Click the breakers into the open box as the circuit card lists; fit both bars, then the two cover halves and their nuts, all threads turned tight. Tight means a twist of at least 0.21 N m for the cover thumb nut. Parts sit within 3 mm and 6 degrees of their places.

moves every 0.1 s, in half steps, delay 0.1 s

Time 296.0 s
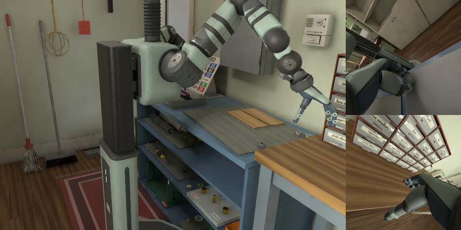C520 R608581463500600500598500481081t513490603i518589604m503590605r489590602e557496514 L503625677500600500580500560019t513480604i521448606m505448605r492466552e495533658

L500500500500610500500r500500498
L500500498500610500500i498521491m499516491r500500498
L502500498500610498500t501465484r500499498
L502502498500608498500
L502500496500610498500t498465484i502522491r500499498
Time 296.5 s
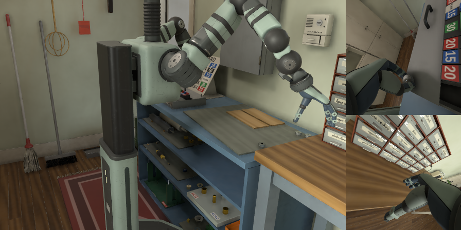C520 R608581464500600500598500481081t513490603i518589604m503590605r489590602e557496514 L503625678499600500592501462019t517480605i514447606m505449605r492466549e503521647

L502500496500612498500
L502502496500612498500t496466485i500522491r500499499
L502502496498610498500i493515493m498518491r500499499
L500502494498604498500t501466485i493511495
L495502492500592496500i495514494m498520490e446472522
